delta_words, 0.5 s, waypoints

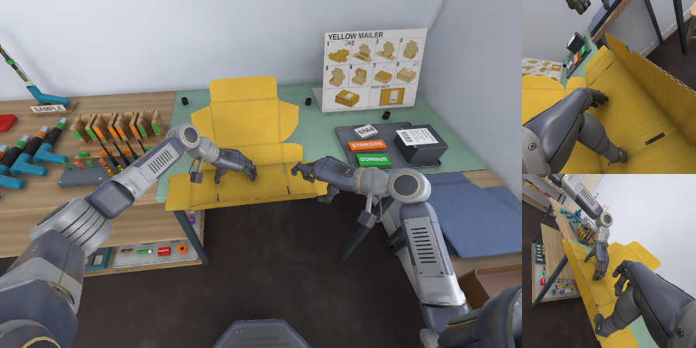R 126 516 369, -36 90 25, -74 -44 51, 59, tips 17 2 118, 16 99 114, 5 54 98, -10 41 80, -21 37 67. L -85 625 478, 1 99 12, -99 2 -11, 96, tips 15 13 122, 21 -106 124, 4 -107 125, -13 -107 122, -28 -103 103. Base. Camera 1400, 0 78 62, 100 0 0

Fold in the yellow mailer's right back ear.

R down 1 away 1 tipaway 0 open 37t497462489i506530493m499576511r498587526l490587518 L down 16 near 4 tipnear 1 cw 1 tipleft 2 close 7t496494501i500499500m504502502r500501500l500499499 B500500500
